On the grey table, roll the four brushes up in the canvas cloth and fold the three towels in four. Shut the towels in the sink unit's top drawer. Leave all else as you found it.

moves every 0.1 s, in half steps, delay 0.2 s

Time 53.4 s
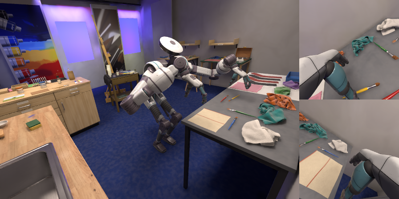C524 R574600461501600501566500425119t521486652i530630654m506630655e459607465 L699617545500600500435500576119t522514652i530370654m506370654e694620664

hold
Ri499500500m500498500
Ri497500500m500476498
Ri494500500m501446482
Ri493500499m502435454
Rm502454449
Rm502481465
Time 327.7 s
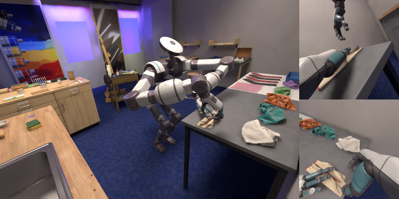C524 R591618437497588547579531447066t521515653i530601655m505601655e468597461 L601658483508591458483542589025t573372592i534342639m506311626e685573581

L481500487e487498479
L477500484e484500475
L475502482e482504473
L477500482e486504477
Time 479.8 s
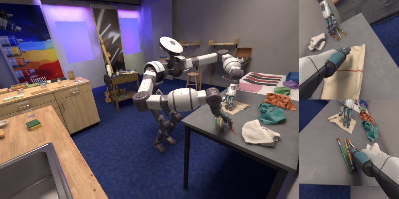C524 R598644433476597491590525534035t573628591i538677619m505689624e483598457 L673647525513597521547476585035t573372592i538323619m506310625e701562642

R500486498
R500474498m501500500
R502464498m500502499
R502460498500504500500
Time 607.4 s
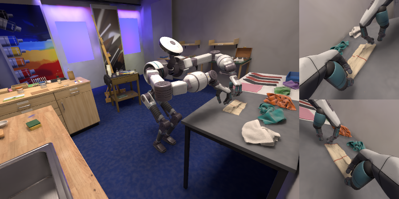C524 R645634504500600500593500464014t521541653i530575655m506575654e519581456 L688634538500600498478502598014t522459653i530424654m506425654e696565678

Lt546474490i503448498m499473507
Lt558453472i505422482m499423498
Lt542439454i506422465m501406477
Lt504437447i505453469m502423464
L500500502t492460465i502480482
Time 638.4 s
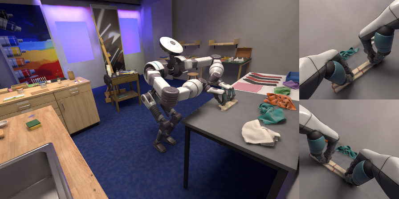C524 R650642511532593480569463438000t521549654i530561654m506560655e530593458 L674643531513592463452538579000t520450654i531439655m506437655e698578677

R498500504504500502500 L496500506
L496500502502500502500
hold
hold
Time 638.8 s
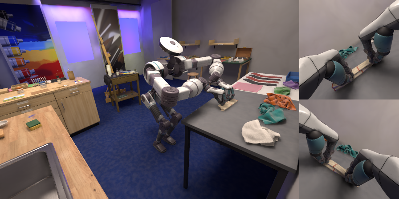C524 R649642512530594483570466437000t521549654i530561654m506560655e530593458 L673643532510594466451534580000t520450654i531439655m506437655e698577677

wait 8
Rt501505498i499500499m500502499 Lt502495498i499501499m500499499
Rt501494500i500511502m500513500 Lt502507499i500490501m500489500
Rt501485500i500520501m500517500 Lt502517500i500481501m500486500
Rt502484500i500520501m500519500 Lt502517500i500480500m500485500
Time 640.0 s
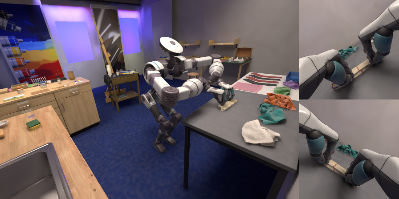C524 R649642512530594483570466437000t521549653i530561654m506561655e530593458 L673643532510594466451534580000t520450654i530438655m506436655e698577677

Ri500516499 Lm500489500
Ri500507499
hold
hold
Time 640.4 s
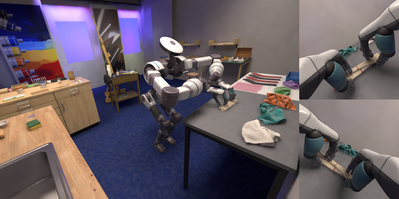C524 R649642512530594483570466437030t522533653i530583656m506583654e530593458 L673643532510594467451534580029t521467653i530418655m506418654e698577677

hold
hold
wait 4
R500494500 L500494502
R498488502e502486500 L500488502
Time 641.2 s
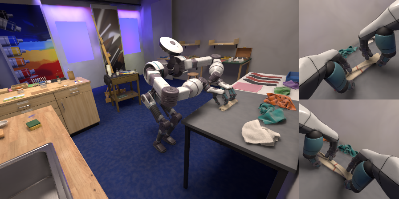C524 R649642512530594483570466437031t522532653i530583655m506584654e530593458 L673643532510594467451534580031t521468653i530417655m506417655e698577677

R498484502 L498482502
R498484502 L498482502
R500484498504500504500 L500484500506500502500
R504480494509500509500 L504482496510500507500
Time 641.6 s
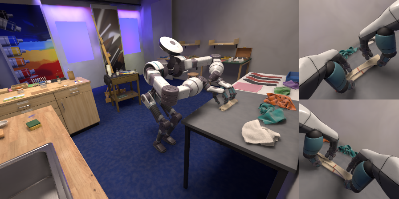C524 R649639513530594483570466437031t522532653i530583655m506584654e530591458 L673640533510594466451534580031t521468653i530417655m506417655e697576678

R507478492513500511500 L507478492511500511500
R507478492515500511500 L507478492513500511500
R507478492513500511500 L507476492513500511500
R507478492513500511500e502476500 L506478494513500509500
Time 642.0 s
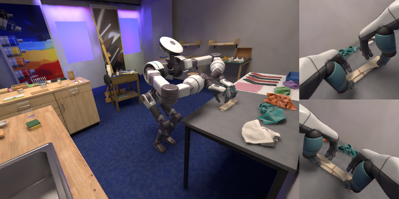C524 R650635512524597491572476435031t522532653i530583655m506584654e529587458 L673636532504596474449525582031t521468653i530417655m506417655e698572676

R504484494509500509500 L504484496508500507500
hold
L500500500
hold
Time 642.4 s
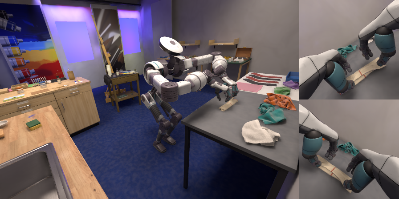C524 R650632511518598497573485433031t522532653i530583655m506584654e530584458 L674633532499598480448517584031t521468653i530417655m506417655e698569674

Ri500501500
R502500498502500500500t500496500i500504500m500504500 L502500498502500502500t500503500i500496500m500496500
R506500496504500502500t500493500i500508500m500508500 L506498496506500504500t500507500i500492500m500493500e501486492
R511500493508500507500t500490500i500510500m500510500 L512498495508500507500t500510500i500490499m500490500e501482490
R515500489511500509500t500489500i500511500m500510500 L519498491511502509500t500511500i500489499m500489500
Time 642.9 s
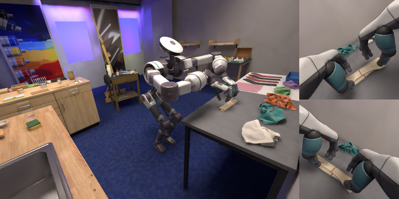C524 R651632511518598498573486433036t522530653i530586655m506586654e529584458 L674633531498598480448516584035t521469653i530414655m506414655e698569674

R519498485515500511500m500507500 L525498490515502511500t500508500
R523498484517500513500 L527498486517500513500i500496500
R525498482517500515500i500501500 L529496486517500515500
R525498484517500515500 L529496486519500515500
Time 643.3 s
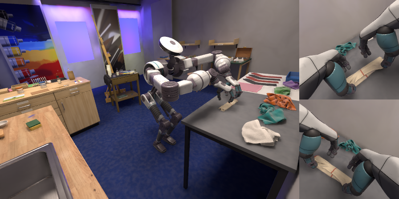C524 R654632509509599509574499432060t522518653i530598655m506598654e532583458 L679632530490599491447503585059t521481653i530402654m506402655e699564669

R525498484519500515500 L531496488519500515500
R525498482519500515500e522494506 L529498486519500515500
R525500482519500515500e524494506 L529498486519500515500e505480460
R525500484517500513500 L529498486517500515500
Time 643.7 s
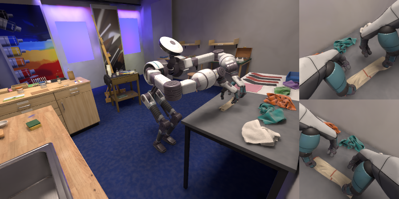C524 R659632506498598522573517433060t522518653i530598655m506598654e536583459 L684632528479598504448485584060t521482653i530402654m506402655e700561662

R521500483515500513500 L527498488515500513500
R519500487513500511500 L523498490515500511500
R515500491509500509500 L517498493512500507500
R509502493508500507500 L512498495508500505500
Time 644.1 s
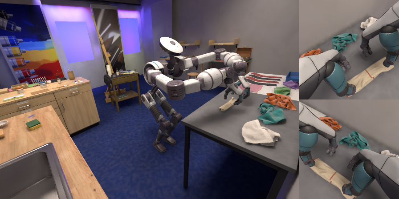C524 R663631503488594533571531436060t522518653i530598655m506598654e542583461 L689631526469594516451470582060t521482653i530402654m506402655e700559653

R504500496
hold
L500500500500500500500
hold
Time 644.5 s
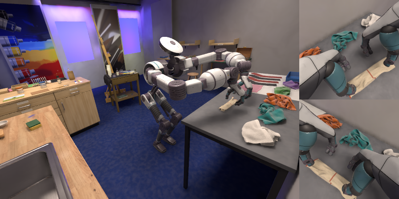C524 R664632502485592537570536438060t522518653i530598655m506598654e543584462 L691631525467592519451466581060t521482653i530402654m506402655e700559651

Rt500499500i500501500m500501500
R496500502498498498500t500496500i500504500m500504500 L498502504498502498500t500504500i500496500m500496500
R490500503496496498500t500492500i500508500m500507500 L495500510496504498500t500507500i500493500m500493500
R481500509494492496500t500490500i500510500m500510500 L491500517494508496500t500510500i500490500m500490500
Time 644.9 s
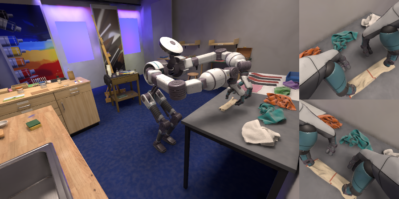C524 R664631502486592536570535438061t522517653i530599655m506599654e543583462 L691631525467592519452466581060t521482653i530402654m506402655e700559651

R473498512490488493500t500489500i500510500m500511500 L488500525493510491500t500511500i500490500m500490500
R463500513489484491500t500489500i500510500m500511500 L486500533491514489500t500511500i500489500m500489500
R457500517487482491500t500489500i500510500m500511500e459492487 L483500539489516487500t500511500i500490500m500489500e494506556
R455500519485482491500t500489500i500511500m500510500 L481502541487516487500t500511500i500490500m500489500e492510562
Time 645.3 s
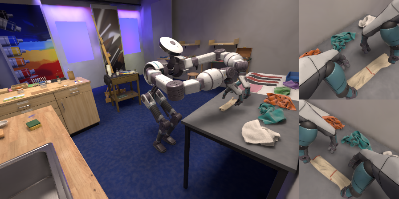C524 R659631504488595529576528442089t521503653i530613655m506613654e537584460 L689631530474595516456473586088t521496653i530388654m505388655e700560659

R455498519485482491500t500490500i500509500m500510500 L481500543487516487500t500511500i499494501m500490500e490512561
R453500519485482491500t500491498i500509498m500510500 L483502543487518487500t500510498i499493500m500490499
R453502519485480491500 L483502541487518487500i500494499
R453502517485480491500t500497499 L481504541489518487500t500504499i500494499m500496500
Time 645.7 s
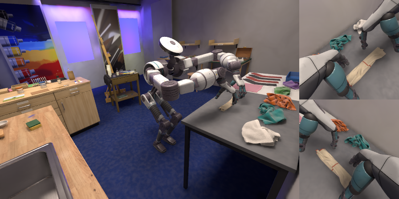C524 R651632507491598518584517449115t521490653i530626655m506625655e531582458 L686631537484598510464484592112t521509653i530377655m505375655e698562668

R455500517487480489500 L481502541489516487500
R459500517487482491500 L483502539489516487500
R463502513488486493500e466496496 L486502533491514489500
R473502510492490495500 L490502525492510493500
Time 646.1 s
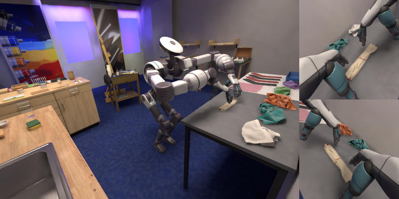C524 R640632510497600505592504461119t521486652i530624655m505630655e519583456 L682632546496600502476497597119t521514652i530371654m505370655e695568685

R481502507494492496500 L493502516496506496500
R490500503 L497500508498504498500
hold
hold
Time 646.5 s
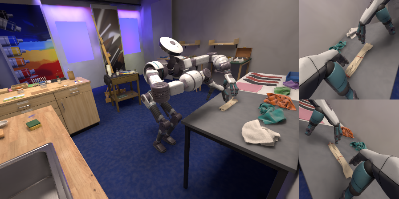C524 R636632512501600500594499467119t521486652i530624655m506630655e514583455 L681632550500600498481502598119t521514652i530372654m505370655e692571690

hold
Lt502499501i500497499
Lt528487503i501493497m500494499
Lt563448494i504473486m501479496
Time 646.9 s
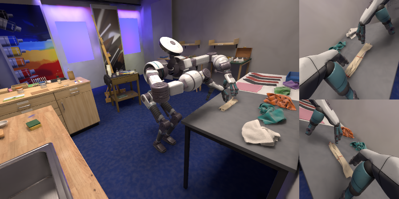C524 R636632512500600500594500467119t521486652i530624655m506630655e514583455 L681632550500600498481502598119t521514652i530371654m505370655e692571691

Lt571412471i506463477m501460487
Lt537394448i507458468m501453476
Lt490410448i505472475m500471481
Li502488487m500487489
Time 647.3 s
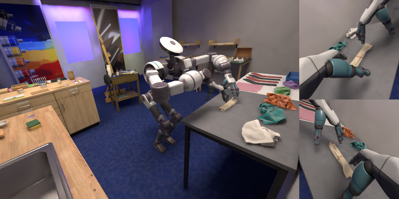C524 R636632512500600500594500467119t521486652i530624655m506630655e514583455 L681632550500600498481502598086t597446636i534343639m506336646e692571691

Lt480478487i500497496m500493493
Lt490492495
Rt501500500i500506498 Lt494496498i500499499
Rt523510503i501510497m500505500 Lt496498500
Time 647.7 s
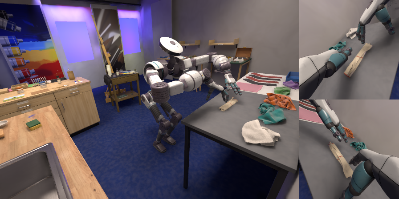C524 R636632512500600500594500467119t521486652i530624655m506630655e514583455 L681632550500600498481502598037t576374592i537323620m506312627e692571691

Rt560548496i503530485m500517497 Lt498499500
Rt572585474i506545471m501535490
Rt542606450i506538471m501544480
Rt491595446i504520482m501537476
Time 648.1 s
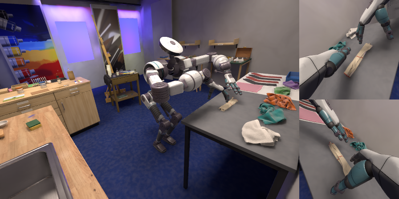C524 R636632512500600500594500467109t568515652i532646646m505643653e514583455 L681632550500600498481502598035t573372592i537322619m506311626e692571691

Rt473558465i502506493m500517487
Rt483522485i501503496m500509491
Rt489507497m500505495
R500502500 L500502500
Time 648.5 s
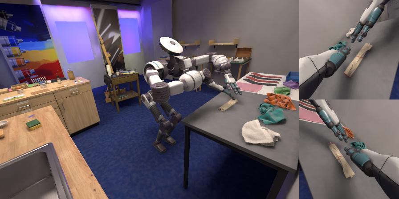C524 R636632512500600500594500467035t578625593i537676621m506686629e514583455 L681632550500600498481502598035t573372592i537322619m506311626e692571691

R502506502498500498500t495502500 L498506498496500500500
R504512506498500494500t498501499 L494512498492500499500
R505522510497500488500 L490522495486500497500
R507532513493500481500 L488532495482500497500
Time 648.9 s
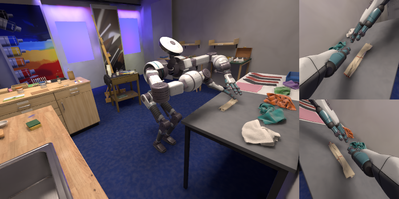C524 R637633512502600499594498467035t572628592i538677619m506690626e514584455 L680633550500600495482505598035t573372592i537322619m506311626e692571691

R509542515492500477500 L484542493478500496500e490520521
R507552515492500475500 L484552493474500494500e488522521
R505558514492500475500 L486558495472498494500
R503560512492500475500e479568509 L488560497472500496500
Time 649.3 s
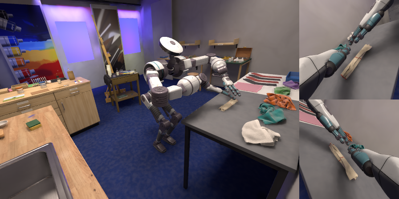C524 R639641515517598494593482467035t572628592i538677619m506690626e512594456 L678641547503598481482520596035t573372592i537322620m506311626e691576695

R501560510492500475500e475568510 L490560499474500496500
R502558506492500475500e471570514 L494558500476500494500
R500556504493500479500e473566514 L496556500480500495500
R498552502495500486500 L498552500484500497500
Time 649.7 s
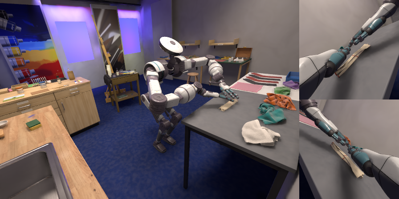C524 R640653517534593488588464469035t572628592i538677619m506690626e507608458 L676653546507593463482537591035t573372592i537322620m506311626e689582699

R498544502 L500544500
R500532500 L500530498
R500516498 L502516498
R500506498
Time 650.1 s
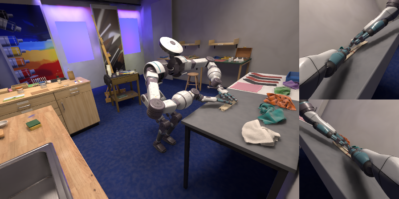C524 R640661517540591486586458470035t572628592i538677619m506690626e504616460 L675662546508590457483544588035t573372592i537322620m506311626e689586699

R500500500
hold
hold
R500504500 L500504500
R500510500 L500510500
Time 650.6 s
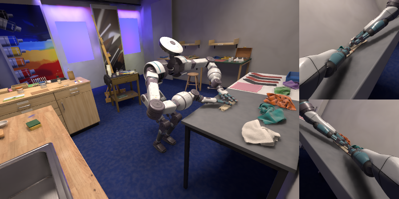C524 R640663517540591486586458470035t572628592i538677619m506690626e504618460 L676663546508590457483544588035t573372592i537322620m506311626e689587699

R500514500 L500512500
R500512500 L500512500
R500508500
hold
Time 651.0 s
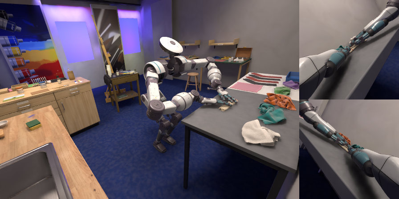C524 R640665517540591486586458470035t572628592i538677619m506690626e504619461 L676665546508590457483544588035t573372592i537322620m506311626e689587698

hold
hold
R500502500 L500504500
R502504498e502496498
R504504494e502494498 L504504494
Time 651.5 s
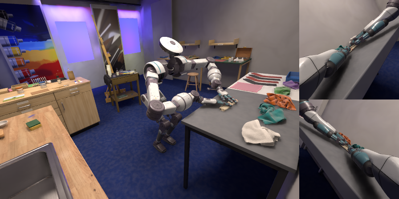C524 R640666517540591486586458470035t572628592i538677619m506690626e504619461 L676665546508590457483544588035t573372592i537322620m506311626e689588698

R509502491e502494498 L509502491
R511502487e502496500 L511502487
R513502487e502496498 L513502487
R511502487 L511502487
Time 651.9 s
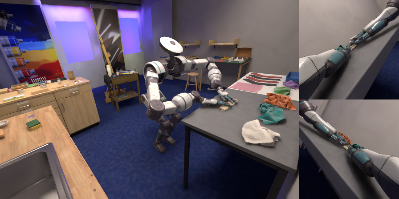C524 R641666515540591486586458470035t572628592i538677619m506690626e504618461 L677666545508590457483544588035t573372592i537322619m506311626e690588696

R511502487 L511502487i500501501
R511500485 L513502487i500502502
R511500487 L513502487
R511502487 L511502487i500503502
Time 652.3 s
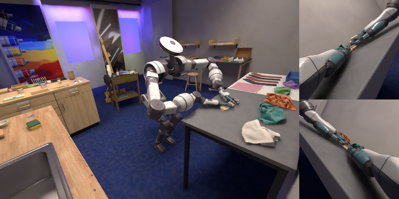C524 R643667513540591486586458470035t572628592i538677619m506690626e505618461 L679666542508590457483544588035t573372592i538321618m506311626e691588694

R513502487 L511502485
R513502487 L513502485
R511500487 L511502487
R507500490 L507500492
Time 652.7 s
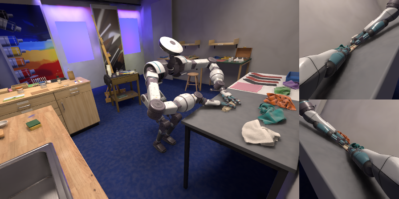C524 R646667510540591486586458470035t572628592i538678619m506690626e505618460 L681666539508590457483544588034t573372592i538323619m506311626e692588692

Re502494498 Li500499500
hold
Li500499499
hold
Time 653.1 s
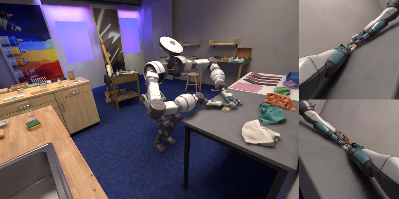C524 R647667508540591486586458470035t572628592i538678619m506690626e506617460 L683667538508590457483544588034t573372591i538324620m506311626e693588690

R500496500 L500496500
R500486502 L500488500
R500478502 L500478500
R500476500 L500474502
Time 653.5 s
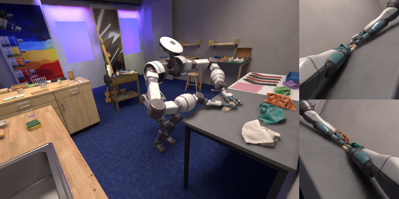C524 R647666508540591486586458470035t572628592i538678619m506690626e506616460 L683666538508590457483544588034t573372591i538323619m506311626e693588690

R496480504 L496480506e498486506
R485488515e496492498 L487490517e493490516
R476496526e494500500 L478498526
R474500532e494506502 L472502532
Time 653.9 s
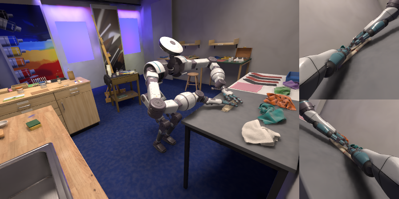C524 R647662509540591486586458470035t572628592i538678619m506690626e506615459 L682662538508590457483544588034t573372591i538323619m506311626e692586691

R478504526e496510502 L476504526
R489510513e496510502 L487510513
R496518504e498512504 L496518504
R500522500e498510504 L500522498
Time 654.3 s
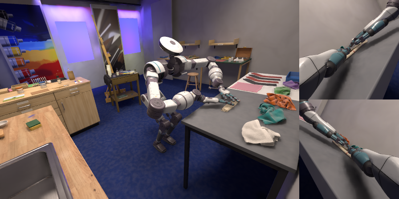C524 R642662514540591486585458470035t572628592i538678619m506690626e505615460 L678662544508590457483544588034t573372591i538323619m506311626e690586697

R502520498 L502520496
R507510492 L507510492
R511504489 L511502489
R513500487 L513500485
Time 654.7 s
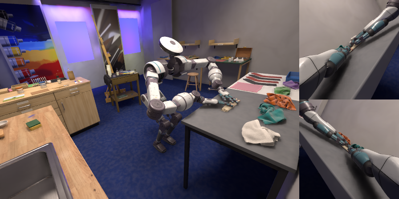C524 R642666515540591486586458470035t572628592i538678619m506690626e504618460 L677666544508590457483544588035t573372591i538323619m506311626e690587696

R513502485 L513500485
R513502485 L513502487
R511500487 L511502487i500500501
R511500487 L511502487
